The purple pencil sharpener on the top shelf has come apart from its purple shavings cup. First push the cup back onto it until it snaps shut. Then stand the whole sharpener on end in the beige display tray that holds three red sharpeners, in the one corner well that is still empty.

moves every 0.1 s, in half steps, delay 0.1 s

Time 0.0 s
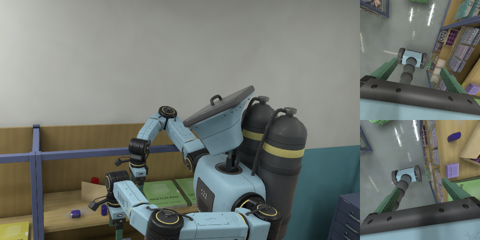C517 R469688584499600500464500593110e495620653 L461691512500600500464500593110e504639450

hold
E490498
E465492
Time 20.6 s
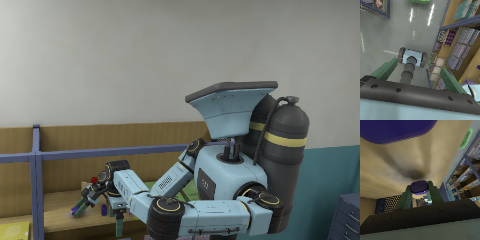C517 R396733605439576477539504408040e484693566 L461681511500600500464500593110e504629450

R510500514522486476500
R512502515523486474500
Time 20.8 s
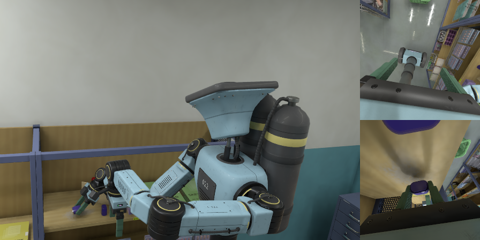C517 R397732607446582481544507410040e483693568 L461681511500600500464500593110e504629450

R513502513525486475500
R512500515525486475500
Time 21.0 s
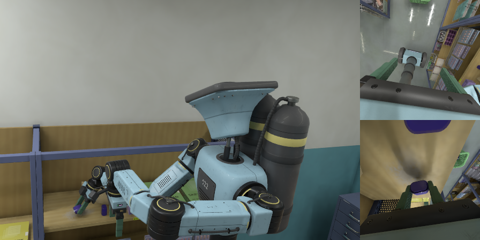C517 R398732608455588485549510414040e482692570 L461681512500600500464500593110e504629450

R510500514523486474500
R511500516523486474500
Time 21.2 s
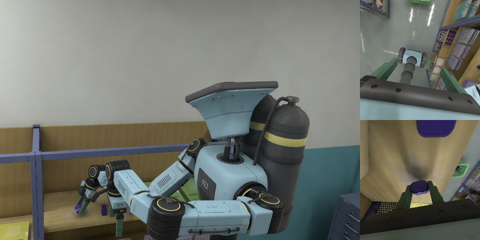C517 R400732610464593492555514417040e480691571 L461681511500600500464500593110e504629450

R512500515525486475500
R512500515524488477500
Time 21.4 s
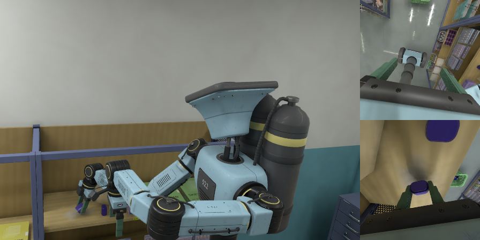C517 R401732611474597499561515422040e479690574 L461681512500600500464500593110e504629450

R512500515525488475500
R513500517523486474500
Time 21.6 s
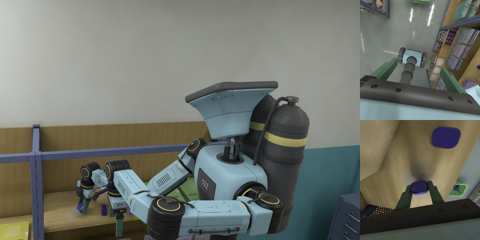C517 R402732613483598507566517426040e478690575 L461681512500600500464500593110e504629450

R514502518523486474500
R515502521525488475500
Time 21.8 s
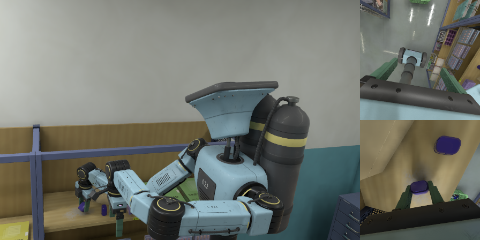C517 R404732615492598515571516431040e477689577 L461681511500600500464500593110e504629450

R514500518524488477500
R514500518523486474500
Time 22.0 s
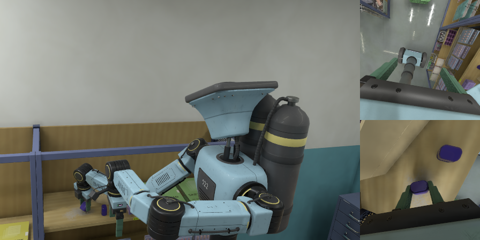C517 R405733617500597524575516436040e476688579 L461681512500600500464500593110e504629450

R514500518523486474500
R513500520525488475500
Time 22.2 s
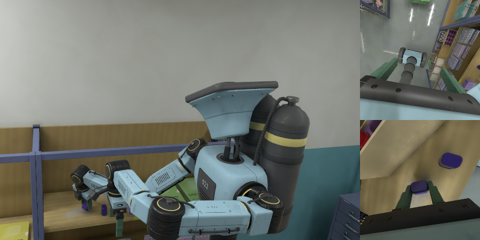C517 R407733619508594533580514442040e475687580 L461681511500600500464500593110e504629450

R513500520525488475500
R513498517524488477500
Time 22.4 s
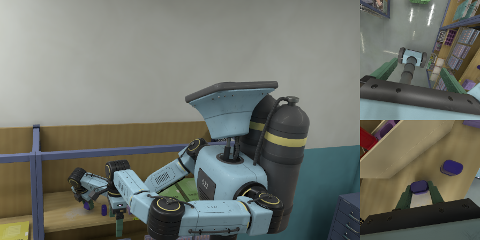C517 R409733622515589542584511447040e474686582 L461681512500600500464500593110e504629450

R513498517524488477500
R512498519523486474500
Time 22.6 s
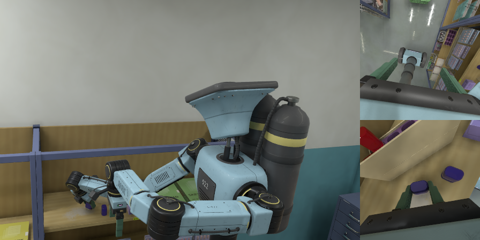C517 R410733624521583551587508452040e473685583 L461681512500600500464500593110e504629450

R510498518522488476500
R507498511514492485500
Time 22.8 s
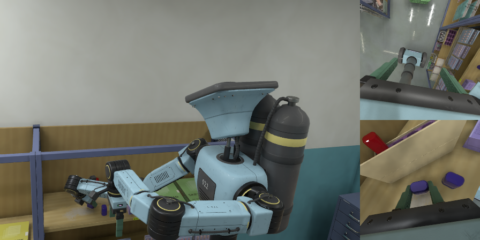C517 R411732626526576559590504457040e471683584 L461681511500600500464500593110e504629450

hold
hold
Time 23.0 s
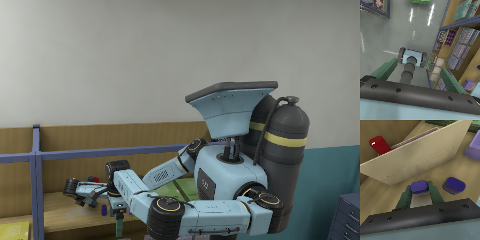C517 R412732627528571565592500460040e470682585 L461681512500600500464500593110e504629450

hold
R498508499
